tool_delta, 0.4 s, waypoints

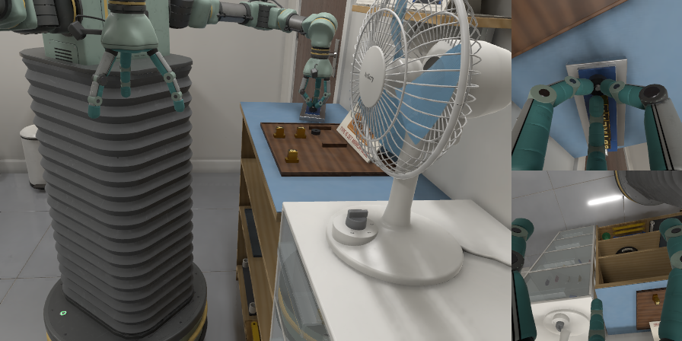R -208 192 706, 0 100 0, 56 0 83, 142, tips 0 -82 147, 71 41 147, -71 41 147. L 214 334 1311, 0 100 0, -97 0 -24, 12, tips 0 13 144, 12 -6 144, -13 -8 145. Base. Camera 391, 2 41 91, 100 -5 0

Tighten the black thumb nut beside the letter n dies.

R501499500500500500500 L501501494500500383513t500507502i506496503m495498501 B500500500
